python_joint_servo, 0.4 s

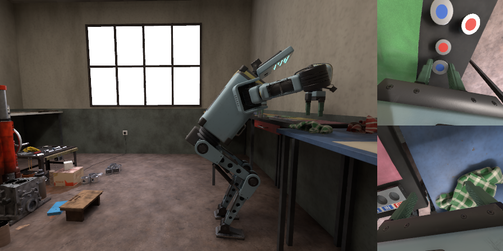R joints 145 61 -90 126 -74 98 -114, 423 -264 870, 0 0 -100, 0 -100 0, 110. L joints 129 101 -79 115 95 -101 -73, 359 540 831, 1 0 -100, -100 -5 -1, 34. Torso joints 235. Base. Camera -177 -1365 921, -9 99 -11, 100 9 0
right.servo_j([2.531, 1.067, -1.568, 2.195, -1.287, 1.705, -1.994])
right.gripper.move(0.110)
left.servo_j([2.255, 1.765, -1.386, 2.004, 1.656, -1.763, -1.275])
left.gripper.move(0.034)
torso.move(0.235)
base.move(0.000, 0.000, 0.000)

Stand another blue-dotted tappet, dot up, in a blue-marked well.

right.servo_j([2.531, 1.068, -1.568, 2.194, -1.288, 1.704, -1.995])
left.servo_j([2.288, 1.707, -1.273, 2.018, 1.723, -1.894, -1.188])
left.gripper.move(0.030)
